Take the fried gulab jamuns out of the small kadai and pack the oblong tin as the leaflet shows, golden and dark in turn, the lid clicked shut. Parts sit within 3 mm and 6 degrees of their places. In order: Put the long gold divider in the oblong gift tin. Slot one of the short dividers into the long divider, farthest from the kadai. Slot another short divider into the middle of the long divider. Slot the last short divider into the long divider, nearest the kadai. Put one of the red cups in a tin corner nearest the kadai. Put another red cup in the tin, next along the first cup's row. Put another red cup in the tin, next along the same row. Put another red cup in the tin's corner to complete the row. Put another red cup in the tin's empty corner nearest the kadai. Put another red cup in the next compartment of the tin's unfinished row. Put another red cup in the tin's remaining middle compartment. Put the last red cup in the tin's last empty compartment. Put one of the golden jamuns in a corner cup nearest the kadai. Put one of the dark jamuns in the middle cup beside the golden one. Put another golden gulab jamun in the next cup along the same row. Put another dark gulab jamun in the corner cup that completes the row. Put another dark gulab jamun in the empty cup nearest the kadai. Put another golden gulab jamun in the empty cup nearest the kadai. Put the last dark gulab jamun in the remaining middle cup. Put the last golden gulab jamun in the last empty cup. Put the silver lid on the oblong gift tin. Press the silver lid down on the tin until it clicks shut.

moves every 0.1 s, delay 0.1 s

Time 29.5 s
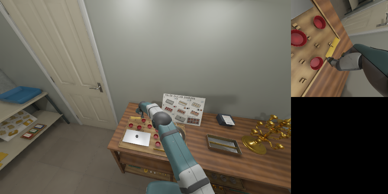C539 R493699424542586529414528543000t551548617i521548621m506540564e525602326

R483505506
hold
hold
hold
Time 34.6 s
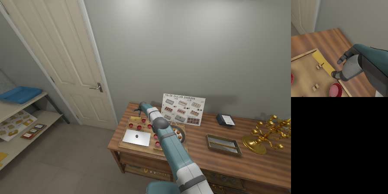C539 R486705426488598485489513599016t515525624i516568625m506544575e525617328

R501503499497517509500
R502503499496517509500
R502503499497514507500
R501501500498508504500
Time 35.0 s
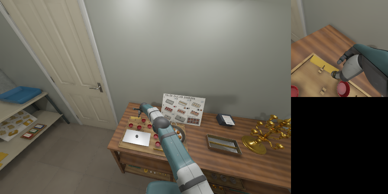C539 R486706426472595486512518598016t515525624i516568625m507543574e526616328

hold
hold
hold
hold
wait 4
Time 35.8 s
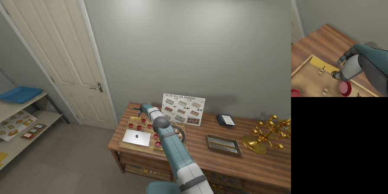C539 R486706426469594486516520597016t515525624i516568625m507543574e526615328

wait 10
R500507500
R499514500
R499519500
R499520500
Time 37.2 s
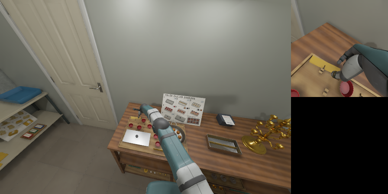C539 R486710426469594486516520597016t515525624i516568625m507543574e526618328

R499517499501501501500
R500512498
R500506497
R500503496
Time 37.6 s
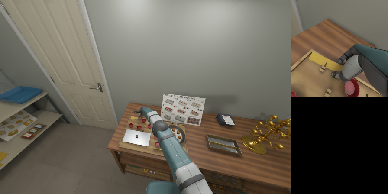C539 R485717425468594487516519597016t515525624i516568625m507543574e526624328

hold
hold
hold
R500499500
R500498499
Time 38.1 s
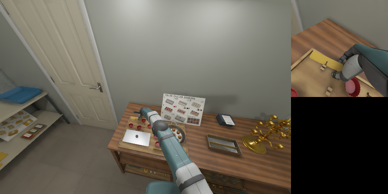C539 R485717424468594487516519597016t515525624i516568625m507543574e526623328

R500497499501500500500
R500496499502500500500
R500496499503499500500
R500496498504498500500
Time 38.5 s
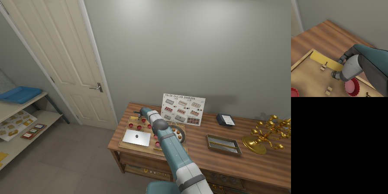C539 R485716424468594488516518597016t515525624i516569625m507543574e526621328

R500497497506498501500i499500500
R500497496507498501500
R500498497508499502500
R500499497508500503500
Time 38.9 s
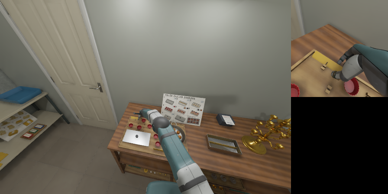C539 R485714423467594496513509599016t515525624i515569625m507543574e526614328

R500500498505500502500
hold
hold
R499500500503502502500
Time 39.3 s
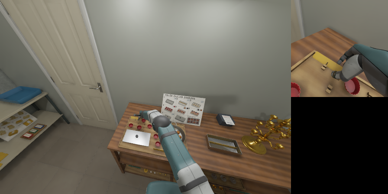C539 R485714423465594501513503599016t515525624i515569625m507543574e526611327

R498499500506503505500
R496500500508504507500
R495501501509504507500
R495503501509503507500
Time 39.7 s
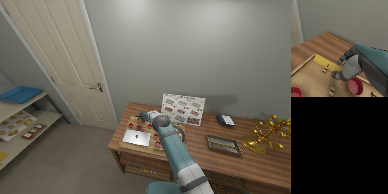C539 R484714424458590511517496598016t515525624i515569625m507543574e525610327

R496505501509502506500
R497506501507501504500
R499507501505500502500
R500505503
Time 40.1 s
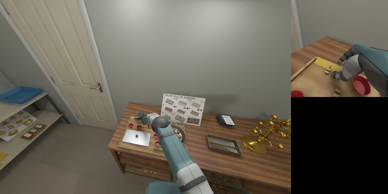C539 R482716425452585522520486597016t516525624i515569625m507543574e525613327

R501504504
R501504506
R502504506500500499500t497500500
R503503506
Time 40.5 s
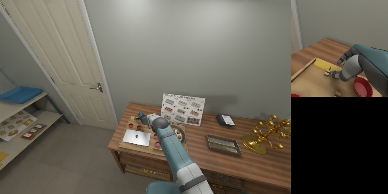C539 R482716426452585523520485597016t517525624i515569625m507543574e525615328

R503503506t496501500
R502504505
R502504504499500499500t495501501
R502504503
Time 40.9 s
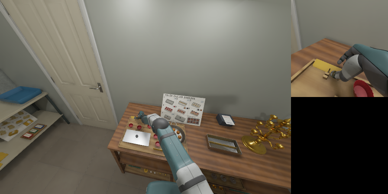C539 R482716428452585523520485597017t517524624i515569625m507543574e525617328

R502504503
Rt494503499
R502505502t494504499
hold
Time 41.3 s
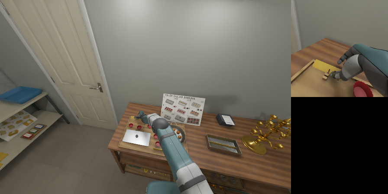C539 R482716429453585522520485597018t516523625i515569625m507543574e525617328

Rt494504499
Rt496508499i500497500
R502505499499500499500t498508499i500496500
R501504498497500499500t499507499i500496500
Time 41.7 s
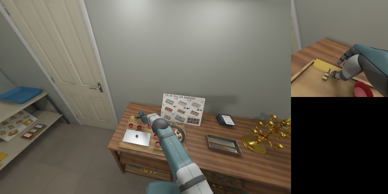C539 R482716429453585522520485597014t516526625i515568625m507543574e525617328

R500503497495500499500t499500499i501496500
R500502497495500499500t498498500i500496500
R500502497496500499500t498499500i500499500
R500501497497500499500t499505499i501495498m500500499
